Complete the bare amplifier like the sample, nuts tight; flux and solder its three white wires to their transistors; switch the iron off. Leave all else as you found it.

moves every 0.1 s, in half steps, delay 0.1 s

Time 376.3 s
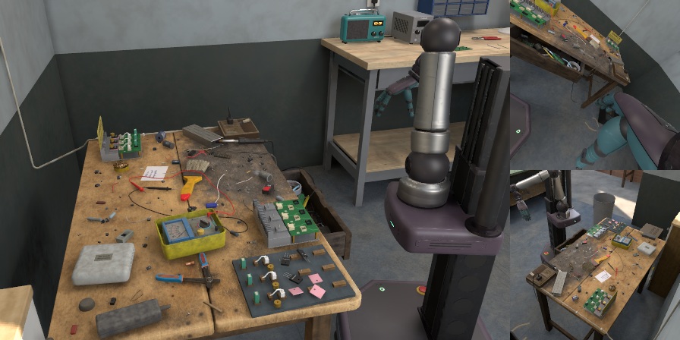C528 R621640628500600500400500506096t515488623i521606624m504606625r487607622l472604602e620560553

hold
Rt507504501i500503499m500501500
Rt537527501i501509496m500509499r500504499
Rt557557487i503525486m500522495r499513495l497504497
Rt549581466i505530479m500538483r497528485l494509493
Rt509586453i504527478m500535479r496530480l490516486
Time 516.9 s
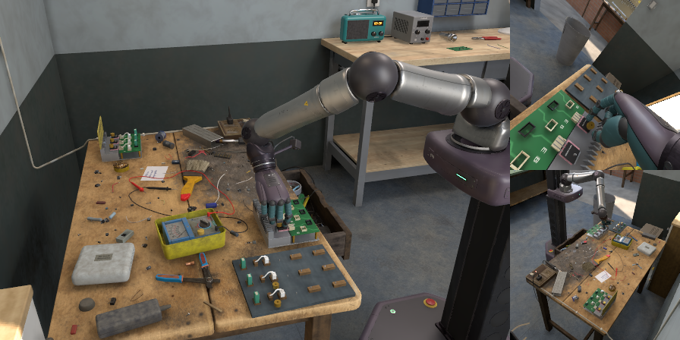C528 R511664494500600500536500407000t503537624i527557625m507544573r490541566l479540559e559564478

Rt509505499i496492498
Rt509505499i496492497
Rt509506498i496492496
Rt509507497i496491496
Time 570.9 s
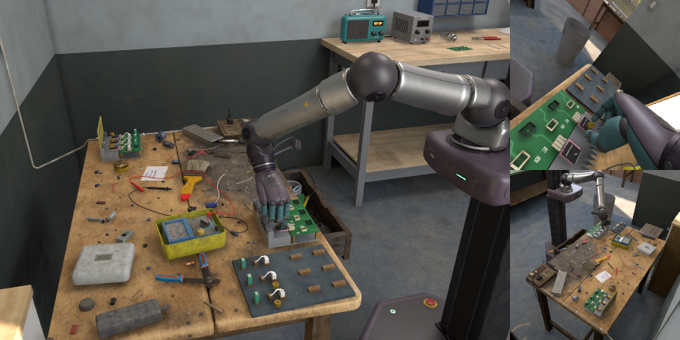C528 R512665494500600500536500407010t516530624i515564625m507544573r490541566l479540559e559565478

Rt500501500i500499500
Rt500500501i499500500
Rt499500500i499500500m499499501r500499500l500499500
Rt499499500
R503500500
R504500498
hold
R504500498
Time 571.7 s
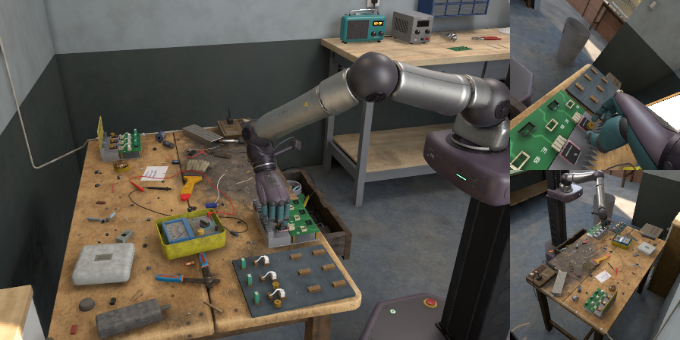C528 R512665493500600500536500407010t515529624i515564625m506544574r490540566l479539559e559565477

hold
hold
hold
Rt500505500i500497500
hold
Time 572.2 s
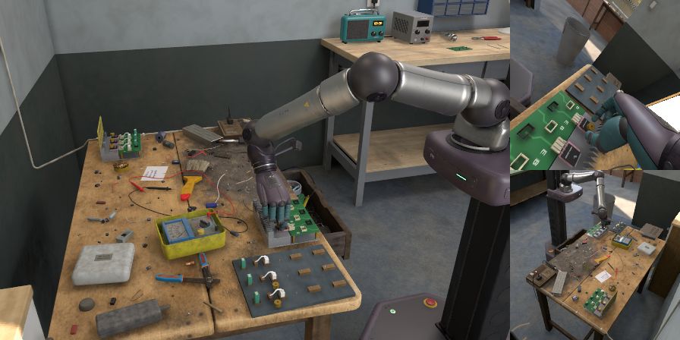C528 R512665493500600500536500407010t515529624i515564625m506544574r490540566l479539559e559565477

Ri500496500
Rt500499500i500496500
Ri500496500
Ri500496500
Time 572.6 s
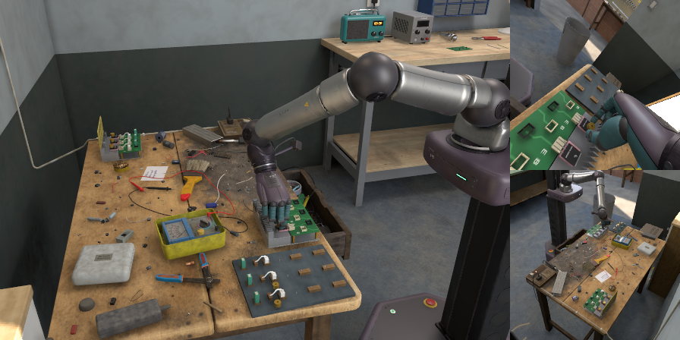C528 R512665493500600500536500407006t515531625i516559625m506543574r490540566l479539559e559565477

hold
Rt501505499i501497499
Rt501510498i501493497m500500497r500500497l500500498
Rt501506499i501496499l501500497
Rt500506499m500500497r500500497
Ri501495499m500500497r500500497l501501498
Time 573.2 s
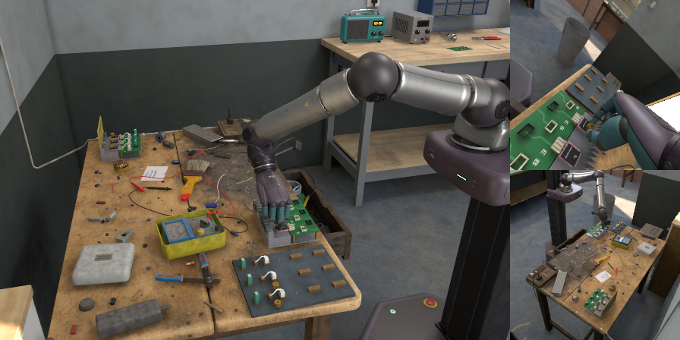C528 R512665493500600500536500407004t515532624i516558625m506544572r490540563l479539557e559565477

Ri501494498m500500497l500501498
Rm500500497r500501498
Rm500500497l500501498
Rt501506498r499501498
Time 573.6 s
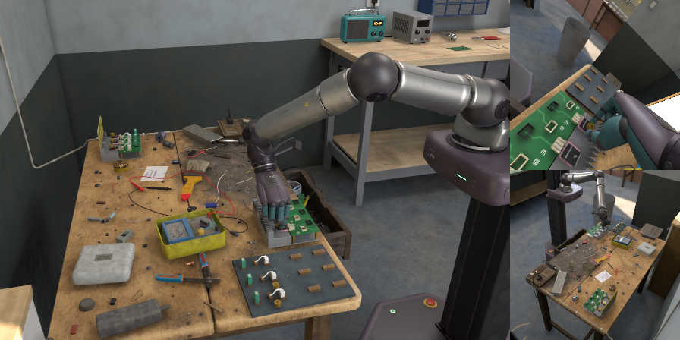C528 R512665493500600500536500407004t515532625i516557625m506544568r491540560l479540554e559564477

Rt501507498m500500498
Rr500501498l500500499
Ri501494498m500501498
Ri501493498r500501499l500500499
Rt501507498
Rt501508498r499501499
Ri501493497m500500499l500501499
Rr500501499
Ri501492497m500500499
Rt501511497i501489497m500500501r500500501l500500501
Rt500500499i500500499m500500502r500499502
Rt500495500i501505500m500500503r500499503l500499502
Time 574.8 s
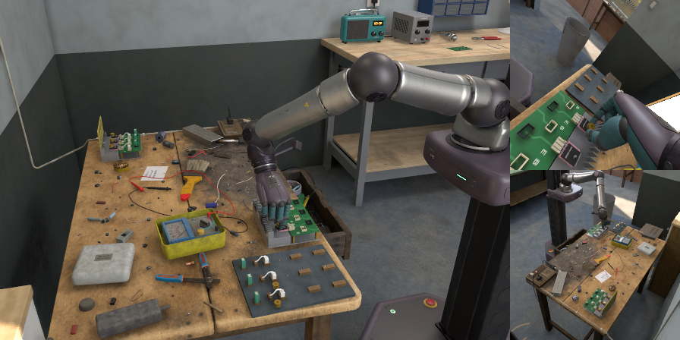C528 R512665493500600500536500407004t515532624i516557625m506545564r490543558l478542552e559565477

Rt497496500i504504500m500500503l501499502
Rt492499500i507501500r500500502
Rt489504500i510497500m500500502r500500502l501500502
Rt490506500i509495500m500500502
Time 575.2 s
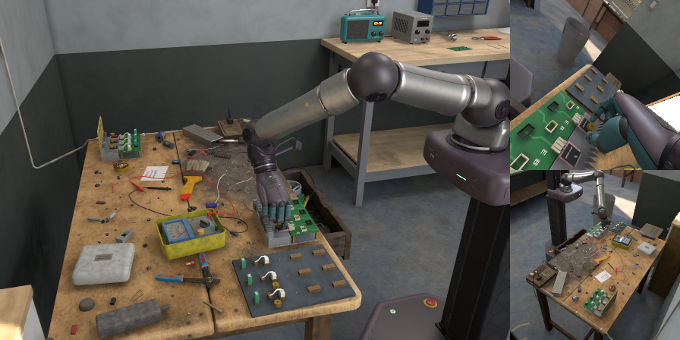C528 R512665493500600500536500407009t512528624i520561625m506545568r490542560l478541554e559565477

Rt496507500i504493500
Rt504509499i497491498m500500501r500500501l500500501
Rt509511498i493488496m500500501
Rt511507500
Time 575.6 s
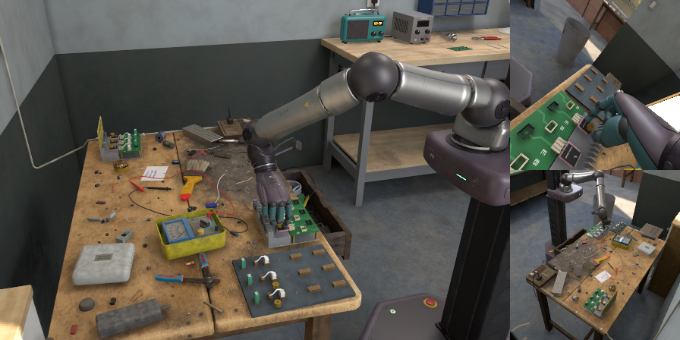C528 R512665493500600500536500407000t504536624i527553625m506545569r490542562l479541556e559564477

Ri496492497r500500501
Rt510507499m500500501
Rt510508498i497491497
Rt510508497i496491496
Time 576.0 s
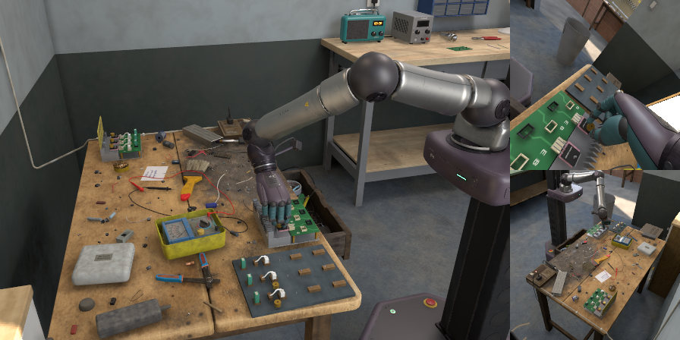C528 R512665493500600500536500407000t508536625i524554625m506545571r490542563l478541556e559564477

Rt511509496l500500501
Ri496490495
Ri497490495
Rt510511497
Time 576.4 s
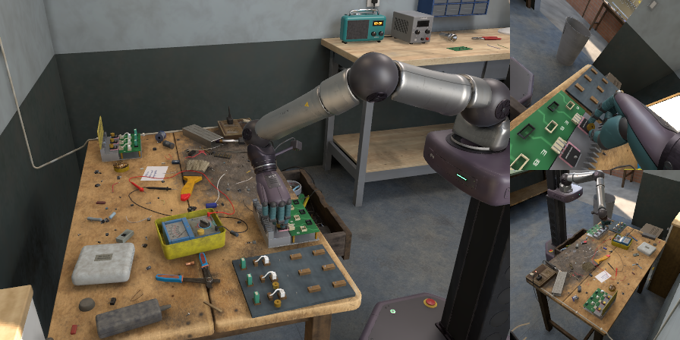C528 R512665493500600500537500407001t509534624i520555625m506545571r490542563l478541557e559565477

Rt506511497i499489496
Rt505507498i499493498
Rt505498500i499502500
Rt504494500i499505500
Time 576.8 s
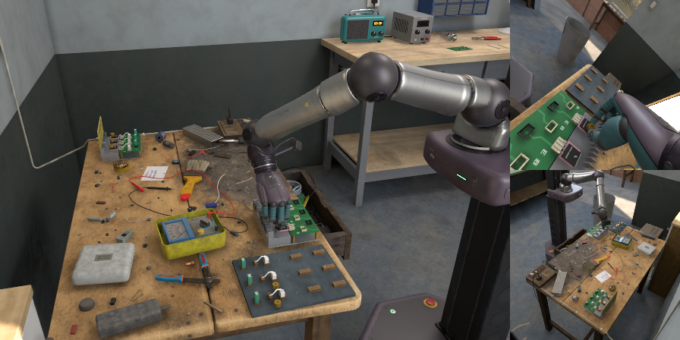C528 R512665493500600500537500407004t513532624i516557625m506545571r490542563l478541557e559565477

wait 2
Ri500502500
Rt499500500i501501500
Rt500501500i499500500
Ri499501500m500499501r500499501l500499501
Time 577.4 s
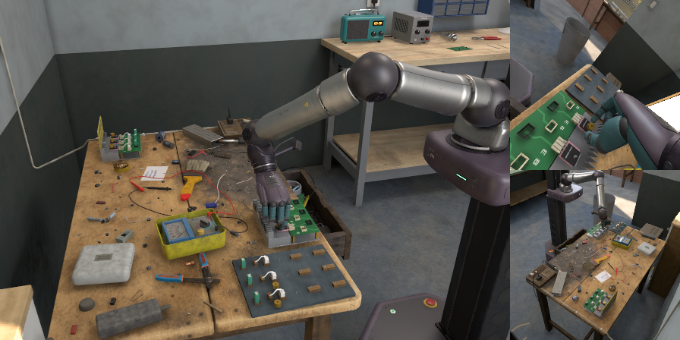C528 R512665493500600500536500407010t515528624i515562625m506545571r490542563l478541557e559565477

Rt500502500i499502500m500499503r500498503
Rm500499503
Ri500502500l501500501
hold
R502498504
Rl500499501
hold
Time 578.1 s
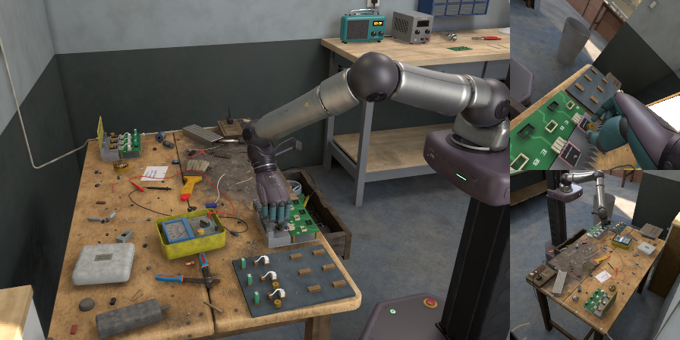C528 R512665493500600500536500407009t516530624i515564625m506544574r490540566l479540559e559565477

hold
hold
Rt499504500i500496500
hold
Rt500504500i500496500
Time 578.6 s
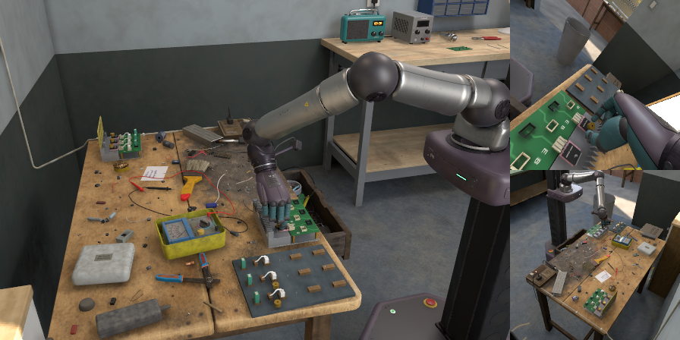C528 R512665493500600500536500407006t515531624i515562625m506544574r490540566l478539560e559564477

Rt500504500i500496500
Rt500499500i500495500
Rt500503499i500497499
Rt501508497i501494497m500500498r500501498l501500498
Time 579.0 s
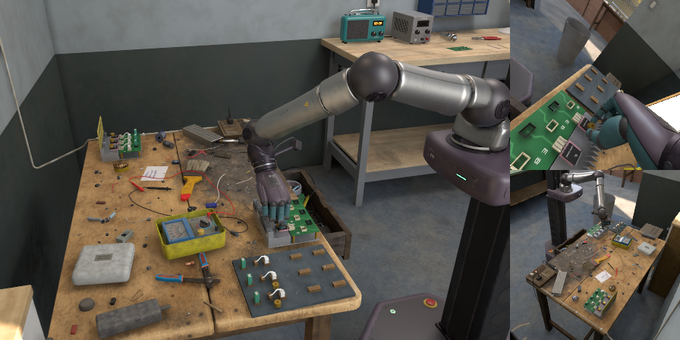C528 R512665493500600500536500407004t515532625i516559626m506544574r490540566l478539560e559564477

R502500501t502513496i502490496m500500497r500500497
Rt501511497m500500497r500500497l501500497
Rm500500497r500500497
Rm500500497r500500497l501500497
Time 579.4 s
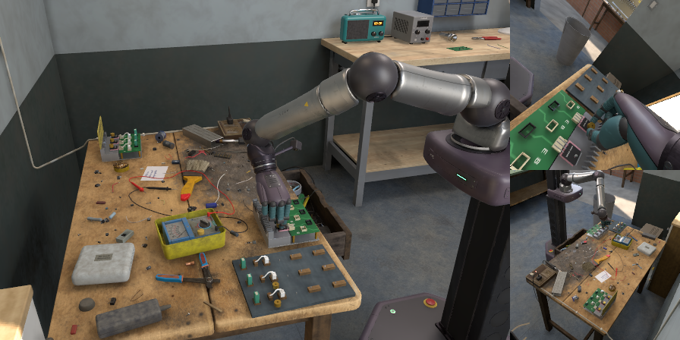C528 R512665493500600500536500407002t515534624i516558625m506544571r490540563l479539557e559565477

Rm500500497r500500497
hold
Rt502511497m500500497r500500497l500500498
hold
hold
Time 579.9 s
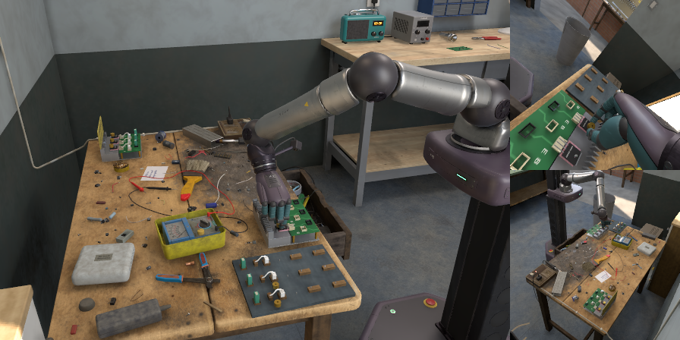C528 R512665493500600500536500407002t515534624i516558625m506544568r490540560l479539554e559565477

Rm500500497r500501498l500501499
hold
hold
Rm500501498r499501499l500501499
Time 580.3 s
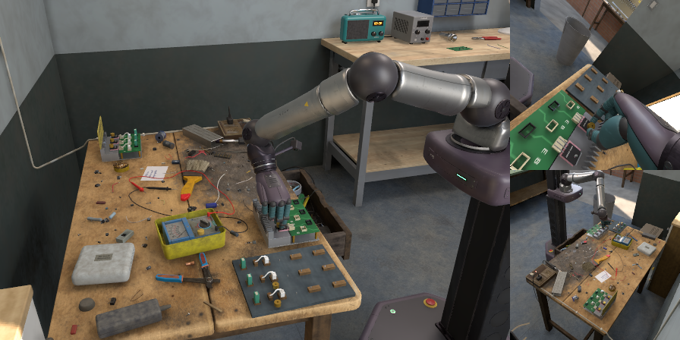C528 R512665493500600500536500407002t515534624i516558625m507545563r490541557l479541552e559565477

hold
hold
Rr500502499l500501499
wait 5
R503500500
hold
hold
Rt501510497m500500501r500500501l500500501
Rt500499499i500501499m500500502
Rt500495500i501505500m500500503r500499502l500499502
Rt497497500i504504500r500499502
Rt492500500i507501500m500500502r500499502l501499502
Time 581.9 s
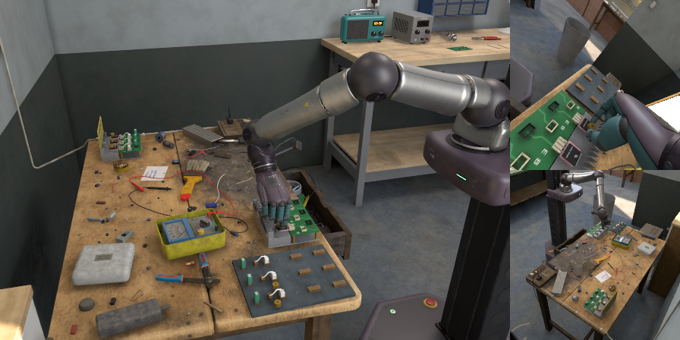C528 R512665493500600500536500407006t514532624i517560624m507545564r490542557l478541552e559565477

Rt489504500i510496500r500500502
Rt490506500i508495500m500499502
Rt497507500i503493500r500500501l500500501
Rt505510499i497491498r500500501
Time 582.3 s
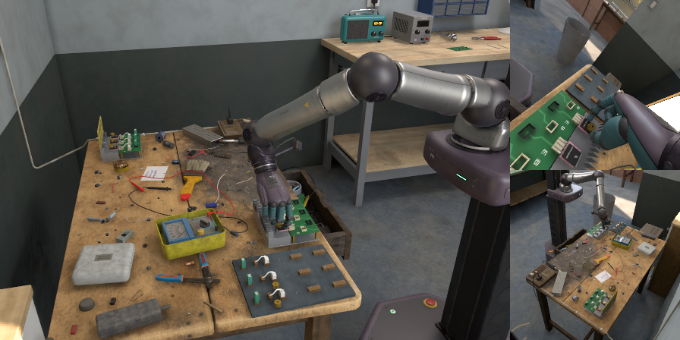C528 R512665493500600500536500407003t504533624i527559625m507545567r490542559l478540554e559565477

Rt510512498i494488496m500500501r500500501l500500501
Rt511507499i495492497r500500501
hold
Rt510506499
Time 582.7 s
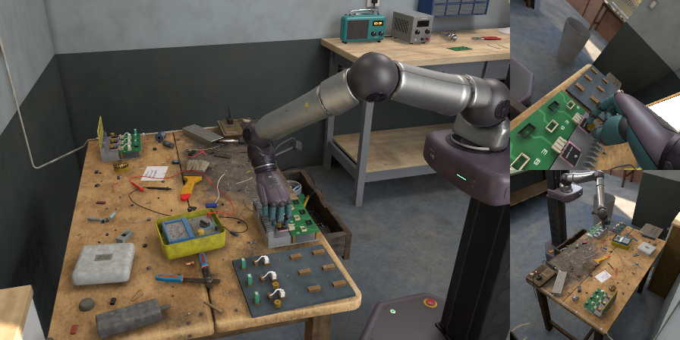C528 R512665493500600500536500407000t506539624i524553624m507544568r490542561l478540555e559565477

Rt511507498i497493497m500500501
Rt511508497i496492496r500500501
Rt512509497i496492496
Ri496491496l501500501
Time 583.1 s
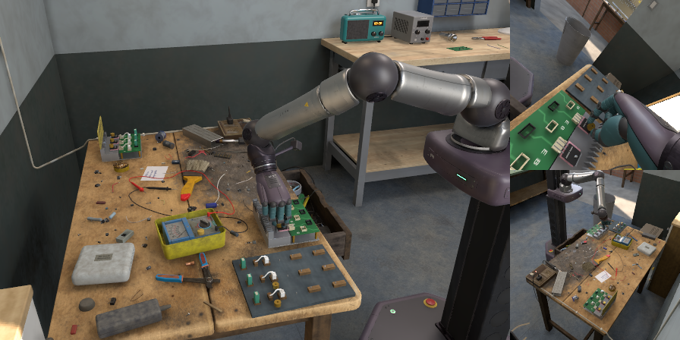C528 R512665493500600500537500407000t507537624i523555625m507544569r490542561l478540555e559565477

Rt512511496
Ri498490496
Rt509512496
Rt508506498i499496498
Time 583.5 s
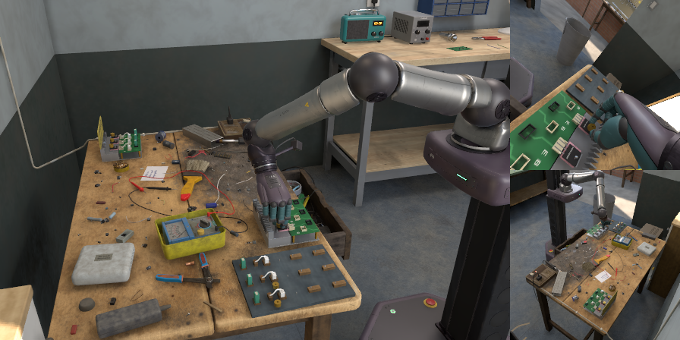C528 R512665493500600500537500407001t509534624i517556625m507544569r490542562l479540556e559565477

Rt506499500i499503500
Rt506495500i499506500
hold
Rt501498500
